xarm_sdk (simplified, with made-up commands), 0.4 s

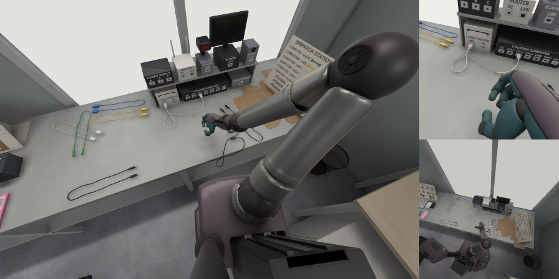R 415 128 122, -8 48 -87, 99 16 0, 8, tips 18 30 107, 18 63 108, 6 43 74, -10 40 66, -22 39 60. Base. Head -6 61. Camera 7 146 753, 48 -5 -87, -11 -99 0
arm.set_servo_cartesian([414.6, 128.1, 122.1, -179.7, -29.2, 99.2])
arm.set_gripper_position(74)
arm.move_thumb(17.6, 30.0, 106.7)
arm.move_index(18.1, 63.5, 107.6)
arm.move_middle(6.4, 43.3, 74.3)
arm.move_ring(-9.8, 40.1, 65.9)
arm.move_little(-21.6, 38.9, 59.7)
base.move(0.0, 0.0, 0.0)
head.move(-6.4, 60.8)

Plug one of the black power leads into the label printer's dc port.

arm.set_servo_cartesian([425.6, 83.1, 113.1, -179.7, -29.2, 99.2])
arm.set_gripper_position(76)
arm.move_thumb(17.7, 29.8, 106.9)
arm.move_index(18.1, 63.6, 107.7)
arm.move_middle(5.6, 43.4, 74.2)
arm.move_ring(-9.9, 40.1, 66.6)
arm.move_little(-21.4, 38.9, 59.8)
